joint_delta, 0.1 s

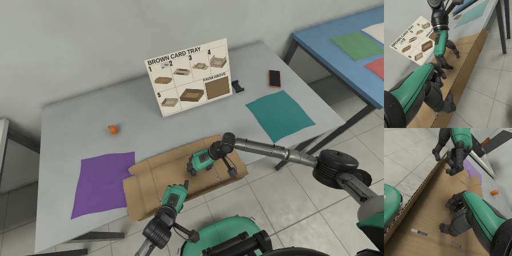R joints 48 29 -68 89 74 -56 -40, 428 16 817, 0 0 -100, 7 100 0, 46, tips 15 16 124, 21 78 125, 4 77 125, -12 78 122, -28 80 109. L joints -1 62 -35 133 25 -40 26, 344 126 857, 13 -11 -99, -78 60 -17, 27, tips 15 -18 106, 16 -76 108, 6 -44 75, -10 -40 66, -21 -39 60. Torso joints 314. Base. Camera 201 111 1601, 49 -15 -86, -34 -94 -4

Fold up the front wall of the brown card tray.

R492497495488497507493485t502506500i500500501m499501500r500500500l500500500 L494573511526558536482499t501500500i500500499m500500500r500500500l501500500 B500500500
